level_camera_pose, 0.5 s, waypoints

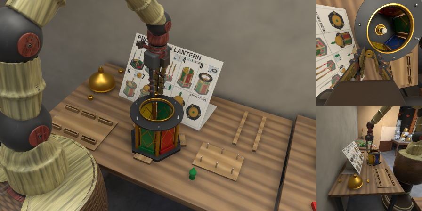R 20 733 955, 0 100 0, -64 0 -77, 23. Base. Camera 929, 3 65 76, 100 -4 0
R505683489500600500436500423023 B500500500

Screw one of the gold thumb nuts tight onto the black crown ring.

R505683489500600500403500524036
